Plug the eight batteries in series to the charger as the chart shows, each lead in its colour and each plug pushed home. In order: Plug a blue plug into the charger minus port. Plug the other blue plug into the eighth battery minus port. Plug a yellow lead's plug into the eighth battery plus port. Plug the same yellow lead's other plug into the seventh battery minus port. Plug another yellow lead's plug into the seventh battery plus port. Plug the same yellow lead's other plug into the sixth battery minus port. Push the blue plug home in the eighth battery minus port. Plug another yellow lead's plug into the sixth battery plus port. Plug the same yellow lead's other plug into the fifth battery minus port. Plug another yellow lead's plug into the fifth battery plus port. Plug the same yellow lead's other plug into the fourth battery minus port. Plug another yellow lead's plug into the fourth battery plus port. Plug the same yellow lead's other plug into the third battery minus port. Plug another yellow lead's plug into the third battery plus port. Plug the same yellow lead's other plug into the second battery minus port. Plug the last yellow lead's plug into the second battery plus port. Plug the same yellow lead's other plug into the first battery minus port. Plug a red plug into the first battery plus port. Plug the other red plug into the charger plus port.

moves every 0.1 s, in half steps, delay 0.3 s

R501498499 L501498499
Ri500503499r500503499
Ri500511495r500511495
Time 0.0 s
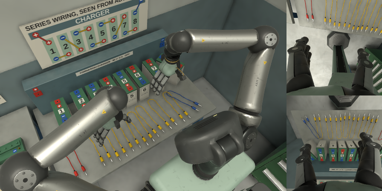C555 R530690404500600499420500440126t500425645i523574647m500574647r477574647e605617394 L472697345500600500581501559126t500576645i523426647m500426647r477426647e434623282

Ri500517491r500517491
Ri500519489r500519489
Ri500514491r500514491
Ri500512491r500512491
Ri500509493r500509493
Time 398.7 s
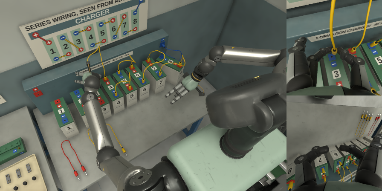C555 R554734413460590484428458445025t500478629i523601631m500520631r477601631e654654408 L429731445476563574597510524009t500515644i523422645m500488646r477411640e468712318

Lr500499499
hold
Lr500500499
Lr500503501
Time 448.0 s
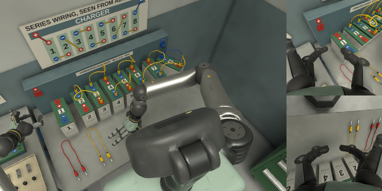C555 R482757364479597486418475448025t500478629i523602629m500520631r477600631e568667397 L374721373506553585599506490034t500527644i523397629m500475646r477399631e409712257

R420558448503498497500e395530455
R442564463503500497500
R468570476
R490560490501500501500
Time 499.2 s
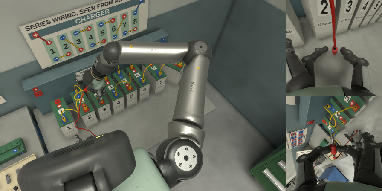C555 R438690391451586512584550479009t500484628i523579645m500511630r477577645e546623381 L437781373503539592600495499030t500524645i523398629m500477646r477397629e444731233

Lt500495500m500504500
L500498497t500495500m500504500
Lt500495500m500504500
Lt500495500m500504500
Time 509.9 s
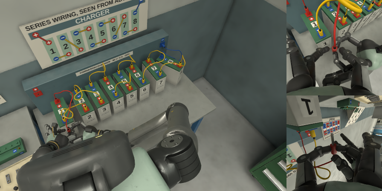C555 R409743363401500514486500401009t500484628i523579645m500511630r477577645e541700367 L411738363507564577600500491025t500522645i523399631m500480646r477400631e417733241

Lt500499500i500498498m500501500r500498498
Lt500496500m500504500
hold
Lt500496500m500504500
Lt500496500m500505500r500497497
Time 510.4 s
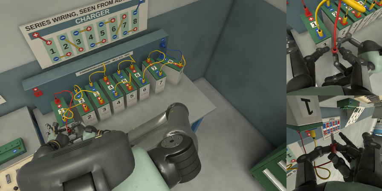C555 R409743363401500514486500401009t500484628i523579645m500511630r477577645e541700367 L411739363507564577600500491025t500522645i523399631m500480646r477400631e417733240

Lt500496500
Lt500498500m500505500
Lt500501500m500505500
Lt500496499m500506498
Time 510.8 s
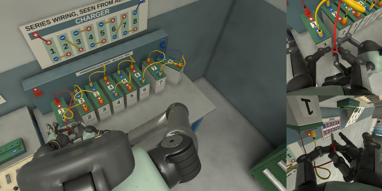C555 R409743363401500514486500401009t500484628i523579645m500511630r477577645e541700367 L411739363507564577600500491017t500518645i523400632m500484646r477401632e417733240

Lt500487495i500501500m500518491r500499499
Lt500478490i500503503m500528483r500502502
Lt500477489i500506505m500531482r500505504
Lt500477489i500506504m500531482r500506505
Li500506504r500506504
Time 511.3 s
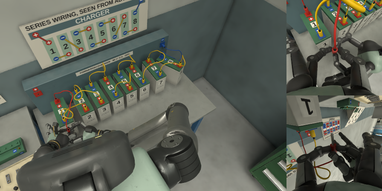C555 R409743363401500514486500401009t500484628i523579645m500511630r477577645e541700367 L411739363507564577600500491011t500516645i523402633m500488646r477402633e417733240

Lr500505503
Li500506504r500503502
Li500507504
hold
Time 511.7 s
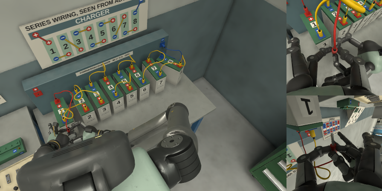C555 R409743363401500514486500401009t500484628i523579645m500511630r477577645e541700367 L411739363507564577600500491009t500515644i523409638m500489646r477409639e417733240

hold
Rt500504498m500493496 Li500504502r500498498
Rt500499500m500499500
Rm500501500 Li500504502
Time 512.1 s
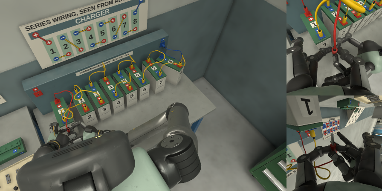C555 R409743363401500514486500401009t500484628i523579645m500511630r477577645e541700367 L411739363507564577600500491009t500515644i523416643m500489646r477413642e417733240

Rt500499500
Rt500499500m500501500
Rt500498500i500502499m500501500r500502499
Rt500494500i500503499m500505500r500503499
Rt500492501i500513493m500510500r500512494
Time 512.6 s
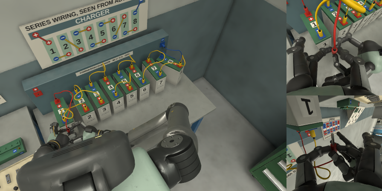C555 R409743363401500514486500401012t500483628i523579645m500513630r477577645e541700367 L411739363507564577600500491009t500515644i523420644m500488646r477416643e417733240

Rt500494501i500517489m500509500r500514492
Rt500498501i500515490m500505500r500516490
Ri500511492r500515490
Ri500508494r500511492
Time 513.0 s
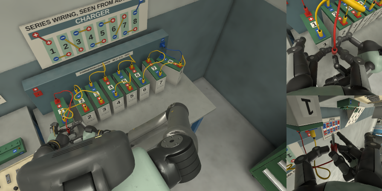C555 R409743363401500514486500401023t500478628i523586642m500519630r477584642e541700367 L411739363507564577600500491009t500515644i523420645m500488646r477416643e417733240

hold
Ri500503497r500502498
Rr500503497
hold
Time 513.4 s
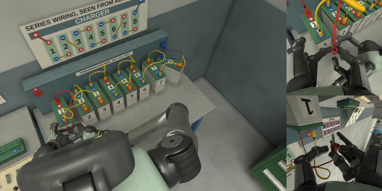C555 R409743363401500514486500401027t500477629i523600632m500522630r477601631e541700367 L411739363507564577600500491009t500515644i523420645m500488646r477416643e417733240

R513500495
R534500493
R553498492
R566498493
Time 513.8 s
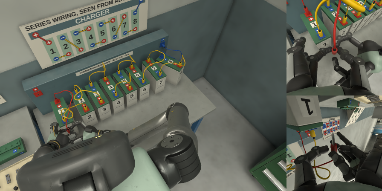C555 R410743363401500514486500401027t500477629i523602629m500522630r477600632e541700367 L411739363507564577600500491009t500515644i523420645m500488646r477416643e417733240

R568498497494500495500m500499500r500503497e554468506 L497492497500502503500
R563494506481498482500t500503499i500498502m500496499r500501499 L490482499500506508500
R556490516472496474500t500501500i500501500m500499500r500503497 L477480501502512515500
R557490520466496469500t500503499i500498502m500497499r500502498 L466490501502520524500
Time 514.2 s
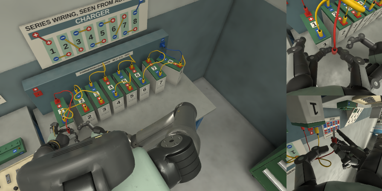C555 R422743362401501514486499401027t500477629i523602629m500522630r477600632e549698366 L411739363507564577600500491009t500515644i523420645m500488646r477416643e417733240

R559490522465498465500t500499500i500501499m500501500r500504496 L459498503503524530500
R559488522465500465500t500499500 L455500502503526532500
R559488522465502465500m500501501r500504496 L456502500503528532500
R558490523466504463500 L456500500501526531500
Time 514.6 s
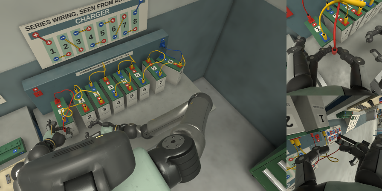C555 R434742366403523509486480403023t500479629i523601630m500520630r477599633e563684370 L406736364506564577597515480009t500515644i523420645m500488646r477416643e411732243

R559490525469506463500 L456500503501526531500
R558488523469508463500 L456500503503526532500
R558488523467510462500e511448502 L456502500503526532500
R558488523470512462500r500504496 L456500500503526532500
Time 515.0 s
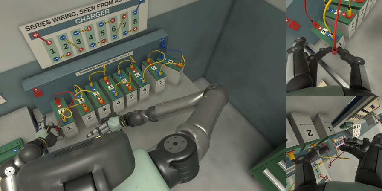C555 R447740371413549502476461411025t500478629i523601631m500521631r477598633e575668369 L396737365506564577585537462009t500515644i523420645m500488646r477416643e399729243

R556490525473512459500 L458502502503526532500
R556490522473514459500 L459500503504526531500
R555488521476516458500 L459500506503526532500
R551484509477518460500r500504496 L461502507503526532500
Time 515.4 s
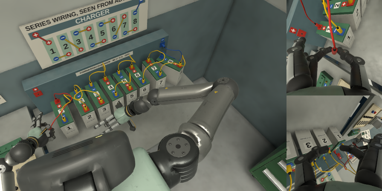C555 R460739376429570495457451424025t500478629i523601631m500521631r477598633e579657368 L387738366506564577564557448009t500515644i523420645m500488646r477416643e389725243

R545480495480518460500 L465500508503526532500
R539476482483518460500 L469502510501526531500
R530478476486516465500 L472500515503526532500
R520482478491512475500r500504496 L475502518503526532500
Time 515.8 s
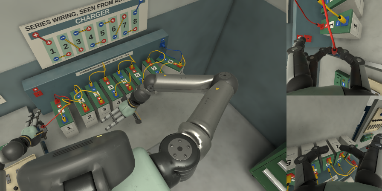C555 R473737379451587488434455440025t500477629i523601631m500521631r477598633e577651370 L378739368505564577537570439009t500515644i523420645m500488646r477416643e381721242

R511488483495506485500 L480502522501526531500
L484500526501526531500
R500498497499500499500 L485500527503526532500
Rr500504496 L488502530503526532500
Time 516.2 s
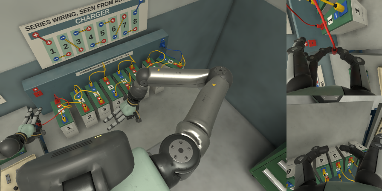C555 R479733374471594484419467451025t500477629i523601631m500521631r477598634e571647375 L372739373505564576503576435009t500515644i523420645m500488646r477416643e374716245

L494502533503526532500
L499500537503526532500
L500502538503526532500
L500502541503526532500
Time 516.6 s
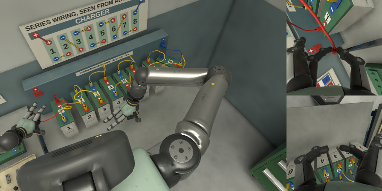C555 R479733374471594484419467451025t500477629i523601631m500521631r477597634e571647375 L369740379505565576475575438009t500515644i523420645m500488646r477416643e371713249

Rr500504497 L500502541501526531500
L500500541501526531500
L502502540503526532500
Rr500504496 L502502540503526532500
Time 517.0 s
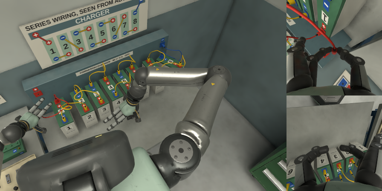C555 R479733374471594484419467451025t500477629i523601631m500521631r477597634e571647375 L369741389504565576443564449009t500515644i523420645m500488646r477416643e368708259

L497500538501522525500
Rr500504497 L490498534502512513500
L488498525
L493498510500500500500
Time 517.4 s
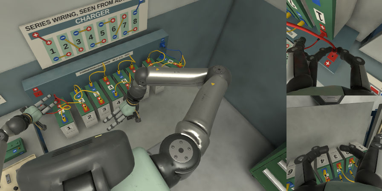C555 R479733374471594484419467451025t500477629i523601631m500521631r477600632e571647375 L369742397504565576423551461009t500515644i523420645m500488646r477416643e367705265

Rr500501499
hold
hold
hold
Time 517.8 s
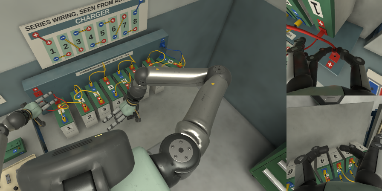C555 R479733374471594484419467451025t500477629i523601631m500521631r477603629e571647375 L367742402505565576420548464009t500515644i523420645m500488646r477416643e367702271

hold
hold
L498498496
hold
L500498497
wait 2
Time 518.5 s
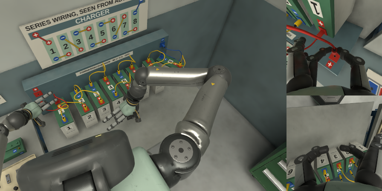C555 R479733374471594484419467451025t500477629i523601631m500521631r477602629e571647375 L367742402504565576420548464009t500515644i523420645m500488646r477416643e367702271

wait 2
L492498509500502503500
L482496519
L482496522500502503500
L485498519
L488498516
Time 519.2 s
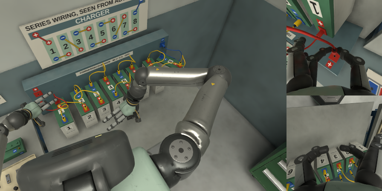C555 R479733374471594484419467451025t500477629i523601631m500521631r477602629e571647375 L366742403504565576420548464009t500515644i523420645m500488646r477416643e367702271

L489496515
L489496517
L488494522
L488494525i500502500m500532481
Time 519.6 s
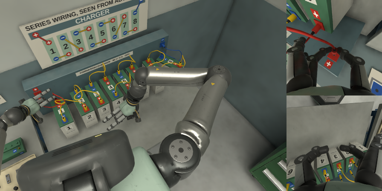C555 R479733374471594484419467451025t500477629i523601631m500521631r477602629e571647375 L362742408504565576419546465009t500515644i523420645m500488646r477416643e368698278

L488492525
L491494519
L492494512
hold
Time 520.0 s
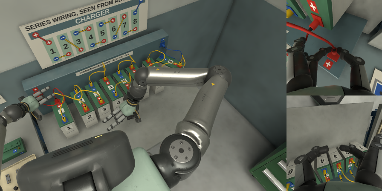C555 R479733374471594484419467451025t500477629i523601631m500521631r477602629e571647375 L361742412504565576419546465009t500514644i523421645m500488646r477416643e368696282

hold
hold
L493494507
L489494512
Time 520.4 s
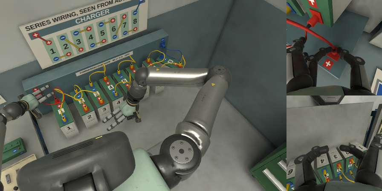C555 R479733374471594484419467451025t500477629i523601631m500521631r477602629e571647375 L360742413504565576419546465009t500514644i523421644m500488646r477416643e369695284

L488492516
L488492516
L491492513
hold
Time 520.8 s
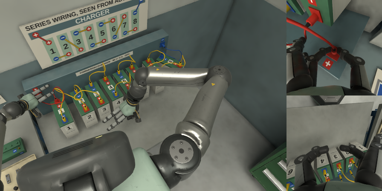C555 R479733374471594484419467451025t500477629i523601631m500521631r477602629e571647375 L359742414505565576419546465009t500514644i523421644m500488646r477416643e369694285

hold
L495496506t500480491i500501501m500532482r500495497
L497498500t500487494i500495498m500523488
L497498500t500501499i500488493m500503497r500490493
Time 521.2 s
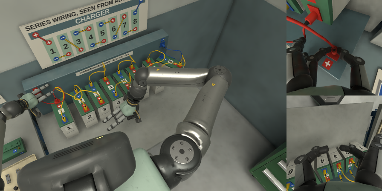C555 R480733374471594484419467451025t500477629i523601631m500521631r477602629e571647375 L359742415505566575418546465009t500514644i523421644m500488646r477416643e370693286

R500500497 Lt500511501i500484490m500489500r500487490
L499498501t500513502i500485490m500487501
L500496497t500514502i500486490m500486501r500490492
L501484482t500507501i500488490m500493501r500493494
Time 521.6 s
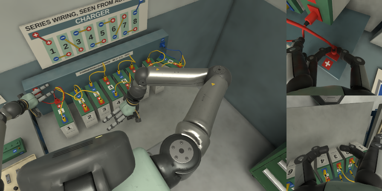C555 R479733374471594484419467451025t500477629i523601631m500521631r477602629e571647375 L359742415504565576419546465010t500514643i523416642m500487646r477412641e369694285

L497472465i500489490m500498500
L497464456i500497497m500501500
L493460455t500499500i500501501
L487452450i500503503
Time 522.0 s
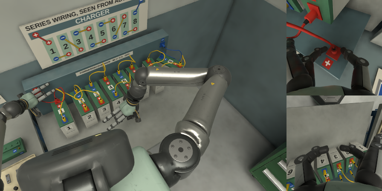C555 R479733375471594483419467451025t500477629i523601631m500521631r477602629e571647375 L358740415504565576419546465036t500527645i523399630m500474647r477405636e368694284

L482442443
L481436438
L481438436i500501501
L484442428
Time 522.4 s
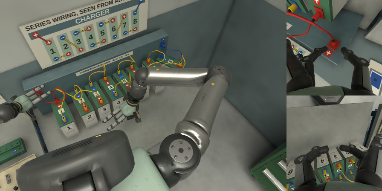C555 R479733374471594484419467451025t500477629i523601631m500521631r477602629e571647375 L357732405504565576419546464035t500527645i523396627m500474647r477405636e363695275

L491448421
L502460412
L511470406
L517480402
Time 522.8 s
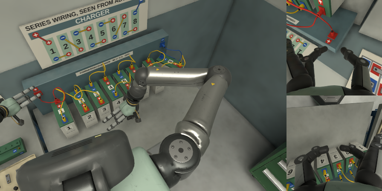C555 R479733374471594483419467451025t500477629i523601631m500521631r477602629e571647375 L353719391504565576419546464035t500527645i523397629m500474647r477405636e357693264

L522486400
L523488404500502500500
R501498499 L522488409
L518490427
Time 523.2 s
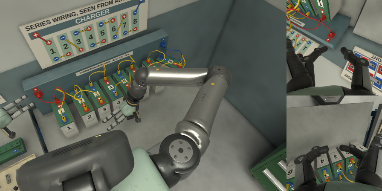C555 R479733374471594483419467451025t500477629i523601631m500521631r477602629e571647375 L354712372504565576419547464035t500527645i523397629m500474647r477405636e352692247

L514494450
L507496474
L502498491499500501500
hold
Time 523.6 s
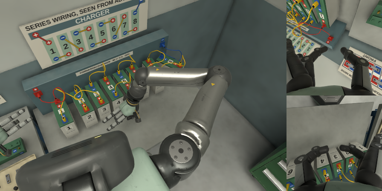C555 R479733374471594484419467451025t500477629i523601631m500521631r477602629e571647375 L359710353504564576419547465035t500527645i523397629m500474647r477405636e351689229

hold
hold
hold
hold
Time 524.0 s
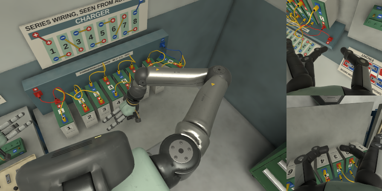C555 R479733374471594484419467451025t500477629i523601631m500521631r477602629e571647375 L359710350504565576419546465035t500527645i523397629m500474647r477405636e350688226

L503498497
hold
hold
hold
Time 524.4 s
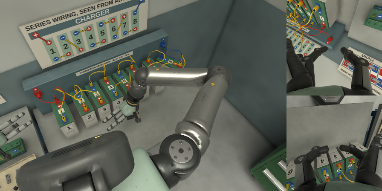C555 R479733374471594484419467451025t500477629i523601631m500521631r477602629e571647375 L360710350504565576419546465035t500527645i523397629m500474647r477405636e350688226

hold
hold
hold
hold
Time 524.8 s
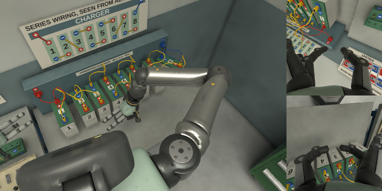C555 R479733374471594484419467451025t500477629i523601631m500521631r477602629e571647375 L360710350504565576419546465035t500527645i523397629m500474647r477405636e350688226

hold
hold
hold
hold
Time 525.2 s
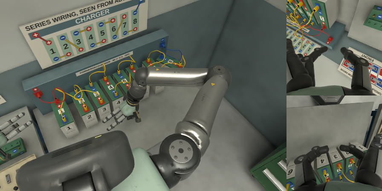C555 R479733374471594484419467451025t500477629i523601631m500521631r477602629e571647375 L360710350504565576419546465035t500527645i523397629m500474647r477405636e350688226

done
